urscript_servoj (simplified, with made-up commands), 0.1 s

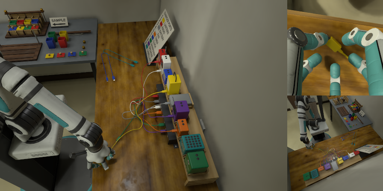R joints 28 -1 136 0 44 -73, 366 -164 28, 0 0 -100, 71 70 0, 46, tips 0 -31 147, 29 -10 146, 18 25 146, -18 25 146, -30 -10 146. Torso joints 470. Base. Camera 512 -505 906, 9 62 -78, 99 -13 1
servoj([0.4915, -0.0103, 2.3744, -0.0001, 0.7755, -1.2717])
rq_move(181)
set_thumb([0.000, -0.031, 0.147])
set_index([0.029, -0.010, 0.146])
set_middle([0.018, 0.025, 0.146])
set_ring([-0.018, 0.025, 0.146])
set_little([-0.030, -0.010, 0.146])
set_torso([0.470])
set_base([0.000, 0.000, 0.0000])

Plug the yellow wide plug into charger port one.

servoj([0.4834, -0.0057, 2.3740, -0.0010, 0.7716, -1.2979])
rq_move(180)
set_thumb([0.000, -0.031, 0.146])
set_middle([0.018, 0.025, 0.147])
set_ring([-0.018, 0.025, 0.147])
set_little([-0.029, -0.010, 0.147])
